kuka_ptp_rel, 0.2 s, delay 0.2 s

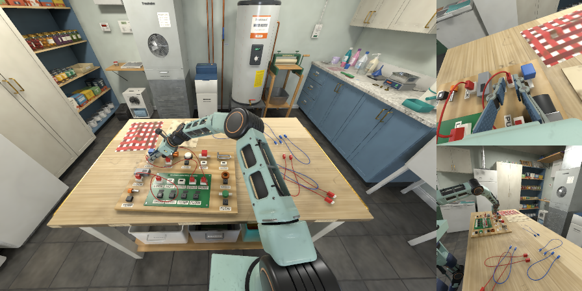R joints -11 67 40 72 20 27 94, 539 548 72, -2 76 -65, 100 2 0, 23. Torso joints 414. Base. Camera 4 141 676, 73 5 -68, 6 -100 0

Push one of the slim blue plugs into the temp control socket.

PTP_REL {A1 2.72, A2 -6.41, A3 -1.53, A4 3.74, A5 1.38, A6 2.03, A7 3.49}
